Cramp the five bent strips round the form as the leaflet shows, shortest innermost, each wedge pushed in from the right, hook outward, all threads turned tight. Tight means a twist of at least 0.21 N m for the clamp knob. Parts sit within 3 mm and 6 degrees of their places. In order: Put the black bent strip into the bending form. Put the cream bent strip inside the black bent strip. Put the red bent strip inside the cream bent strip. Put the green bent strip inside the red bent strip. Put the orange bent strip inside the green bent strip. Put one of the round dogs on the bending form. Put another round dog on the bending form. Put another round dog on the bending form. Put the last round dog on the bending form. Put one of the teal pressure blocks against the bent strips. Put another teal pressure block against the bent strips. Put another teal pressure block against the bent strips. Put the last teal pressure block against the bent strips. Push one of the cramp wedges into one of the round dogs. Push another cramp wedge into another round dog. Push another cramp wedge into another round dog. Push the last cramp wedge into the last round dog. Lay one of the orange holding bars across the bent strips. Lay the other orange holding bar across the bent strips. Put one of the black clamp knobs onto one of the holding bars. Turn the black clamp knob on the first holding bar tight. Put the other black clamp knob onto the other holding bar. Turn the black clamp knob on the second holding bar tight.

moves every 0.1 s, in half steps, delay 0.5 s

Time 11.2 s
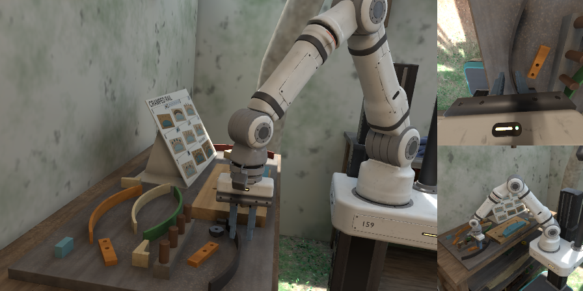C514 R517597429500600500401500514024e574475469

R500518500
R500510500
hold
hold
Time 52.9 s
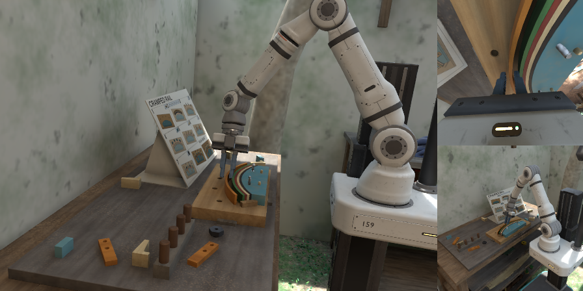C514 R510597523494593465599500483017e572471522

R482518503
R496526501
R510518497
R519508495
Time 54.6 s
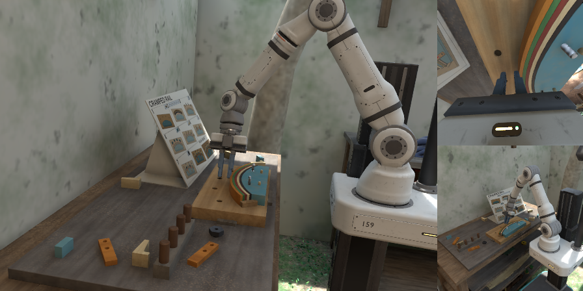C514 R508597523493593465599501483017e571471523

R479468427513432500500
R475484418514420502500
R474492417514418505500
R474494417512416506500
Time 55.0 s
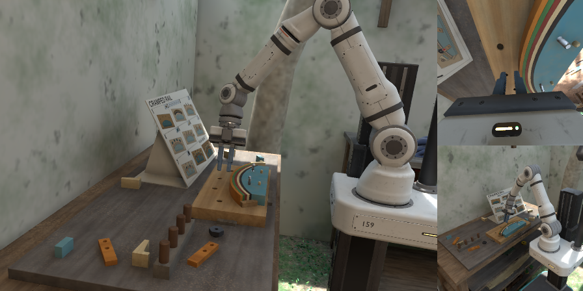C514 R508590522495593465599500486017e574469521

R471494416512416509500
R468496416509418511500
R468496416507418512500
R468496416507416512500
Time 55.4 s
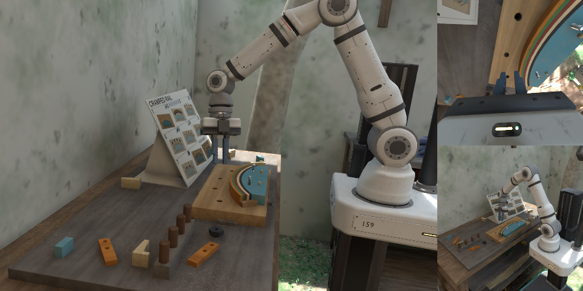C514 R504582508508596473596500530017e573469512

R467496414505416514500
R467496414501418514500
R467500414498420514500
R468510419497434512500
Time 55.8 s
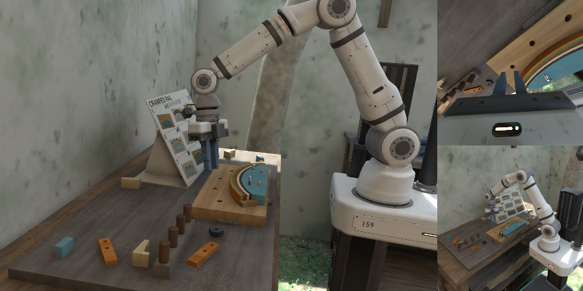C514 R498581490514598489561500579017e568471501

R472520428497452510500
R482528453499472506500
R493528480
R498518497498498501500
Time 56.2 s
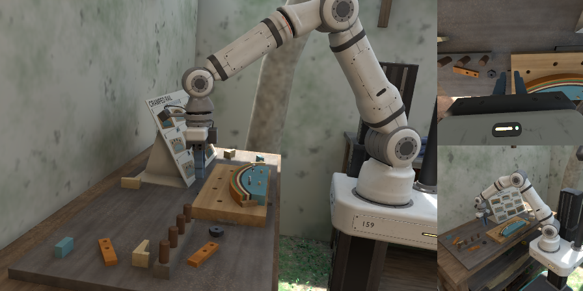C514 R491580472507600500503500600017e566474490

R500506500
hold
hold
R500500500500500500519
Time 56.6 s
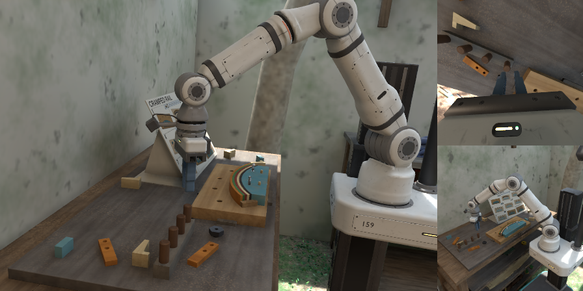C514 R485584457501600501466500594017e562478483

hold
hold
hold
hold
hold
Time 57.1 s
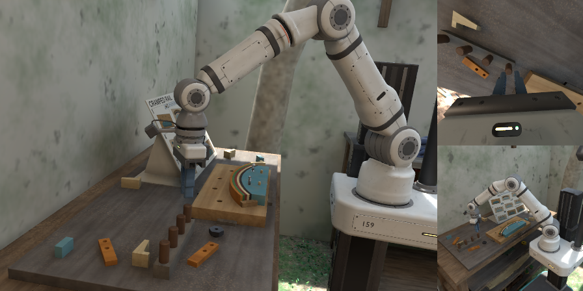C514 R485586456500600500465500594017e561479483

R502508499
R506522495
R506536495
R505542496
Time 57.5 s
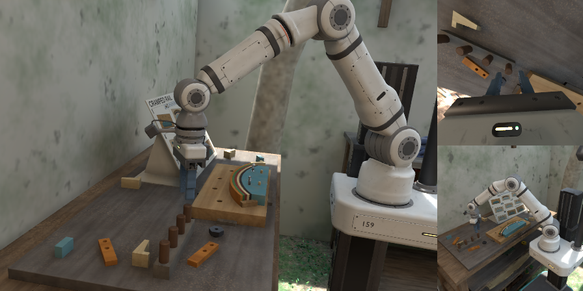C514 R485586456500600500465500594036e561479483

R502538499
R500528500
R500516500
R500506500
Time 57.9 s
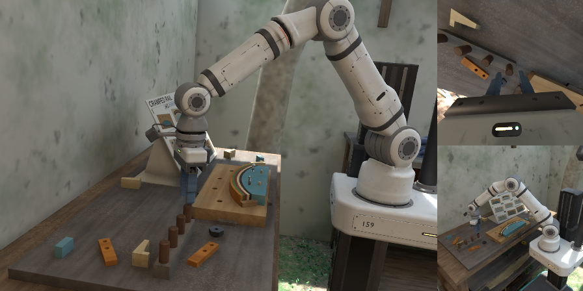C514 R486590456500600500465500594036e561479482

hold
R500500500
hold
R500500500500500500464
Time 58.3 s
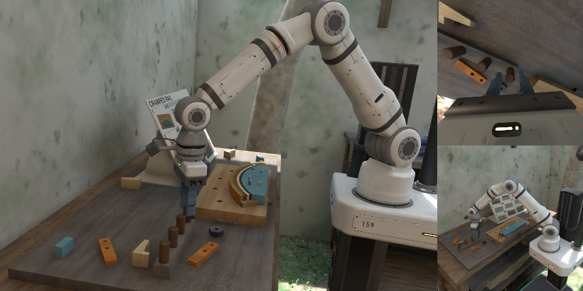C514 R486597455500600500465500594036e558482481

hold
hold
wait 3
R500492500
R500478500
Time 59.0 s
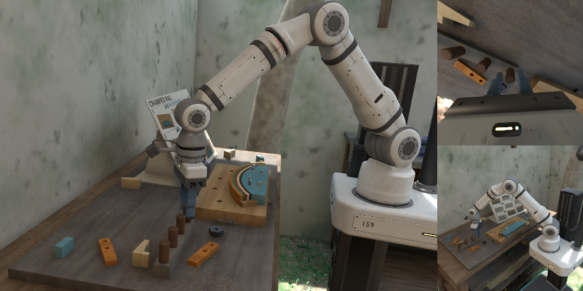C514 R486597455500600500465500594028e557483481

R501460502
R502442503
R509440515500504500500
R520446533500510500500
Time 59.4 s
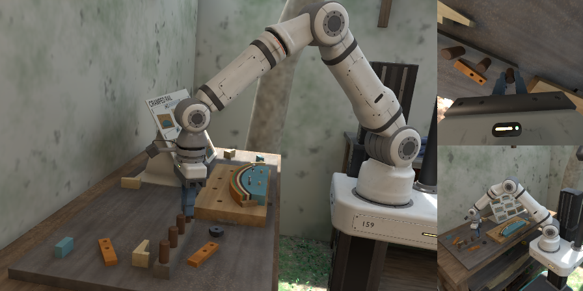C514 R486597455500600500465500594018e557483481

R535462562500514500500
R551478589500520500500
R559488603500524500500
R561492602500524497500
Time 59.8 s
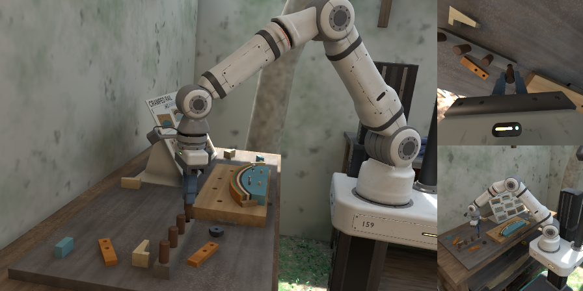C514 R486588456500600500465500594018e561479482

R553504588500520497500
R538520566502514499500
R523530540
R508534517
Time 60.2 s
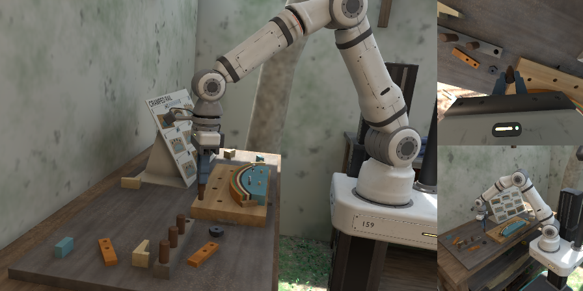C514 R495581471499600500477500597018e570471489

R501526504
R500514500
hold
hold
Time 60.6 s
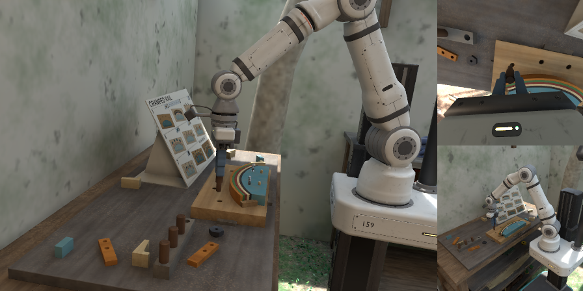C514 R504583487500600500490500599018e578466497

R499498498500502500500
hold
hold
R502510499
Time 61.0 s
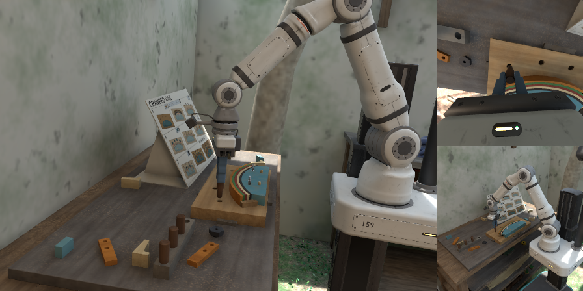C514 R505587489500600500490500599018e575467498

R502520496
R502524496
R502522499
R500522500
R500522500
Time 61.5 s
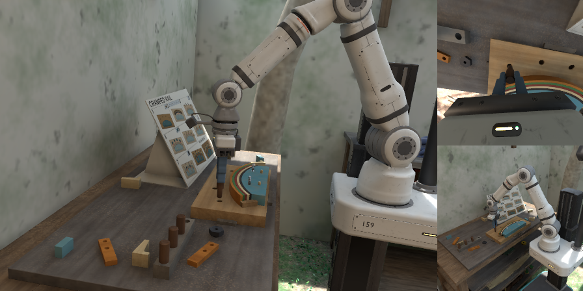C514 R505587489500600500490500600018e575467498

R500520500
R500518500
hold
hold
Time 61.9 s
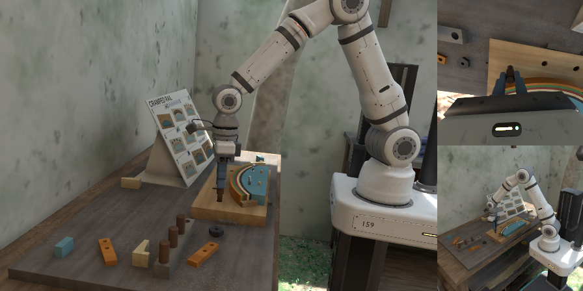C514 R505592488500600500491500600018e573468497

R500500500
hold
R500500500500500500517
hold
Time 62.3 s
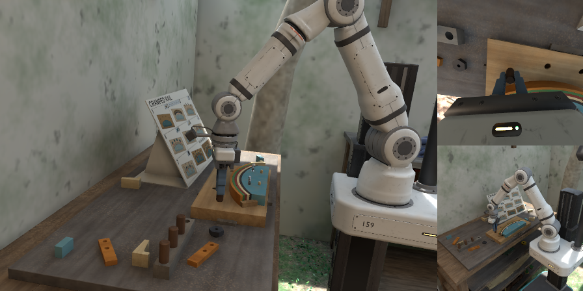C514 R505596488500600500491500600018e570470497

hold
hold
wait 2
R500498500
R500486500
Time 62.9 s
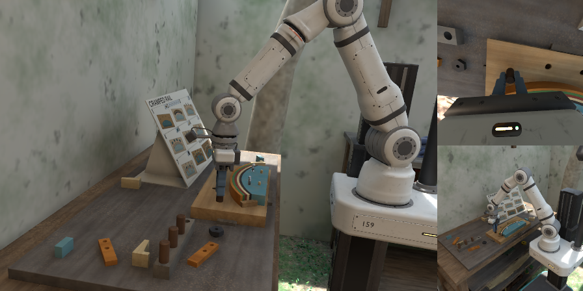C514 R505596488500600500490500600019e570470497

R500472500
R499456498
R495446491
R486448473500496500500
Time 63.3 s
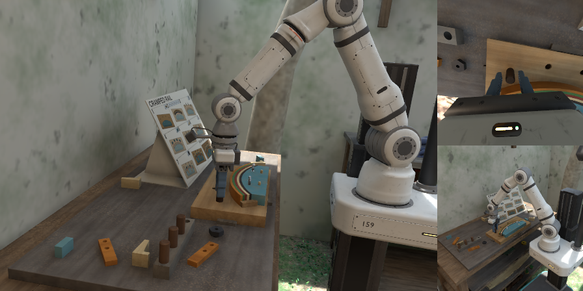C514 R505596488500600500490500600035e570470497

R477458450500492500500
R461472424500488500500
R453484403500484500500
R447490392500482500500
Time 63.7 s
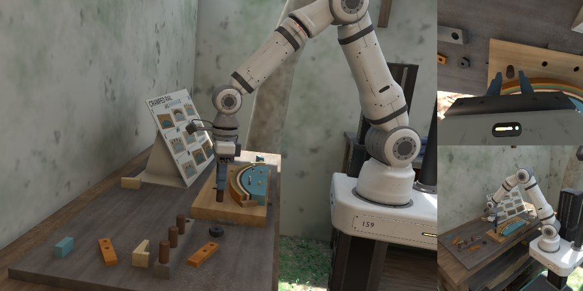C514 R505590488500600500491500600035e573468497

R446494390498482501500
R447496395498482501500
R451500401498484501500
R459510418500488500500
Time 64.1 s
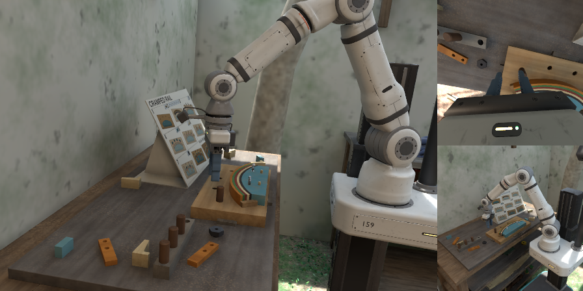C514 R499582475500600500484500599035e575468494

R471520439500492500500
R483526468
R493526488498498501500
R498516497
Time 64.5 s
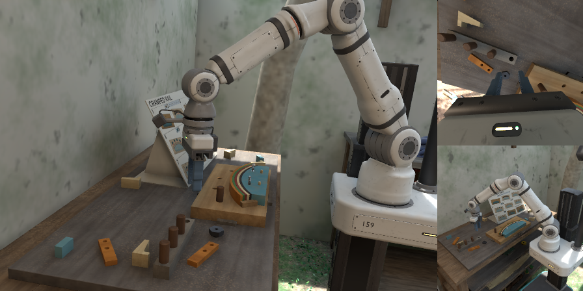C514 R488580452500600500471500596035e566475483

hold
hold
hold
hold
